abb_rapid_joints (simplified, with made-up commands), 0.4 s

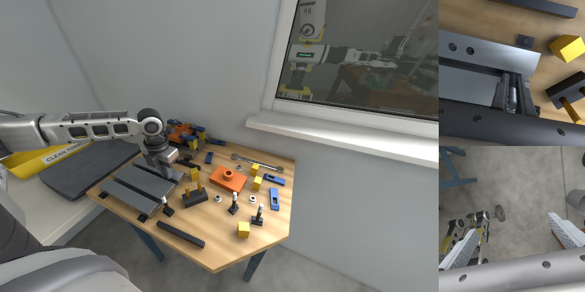R joints 117 101 -94 125 -81 111 -150, 269 -419 206, 0 0 -100, -7 -100 0, 110. L joints 81 81 -92 117 84 -81 38, 354 358 58, 0 0 -100, 1 -100 0, 11. Torso joints 431. Base. Camera 118 37 457, 71 34 -61, 43 -90 0
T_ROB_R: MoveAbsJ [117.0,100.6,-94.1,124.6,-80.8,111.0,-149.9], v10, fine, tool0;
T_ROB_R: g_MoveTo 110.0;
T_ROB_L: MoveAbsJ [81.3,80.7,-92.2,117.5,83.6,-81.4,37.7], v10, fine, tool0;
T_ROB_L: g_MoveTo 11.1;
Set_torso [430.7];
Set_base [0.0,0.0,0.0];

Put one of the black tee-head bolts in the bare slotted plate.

T_ROB_L: MoveAbsJ [80.0,87.1,-90.6,109.1,85.7,-80.5,22.8], v200, fine, tool0;
T_ROB_L: g_MoveTo 0.4;
Set_base [-0.2,0.0,0.0];
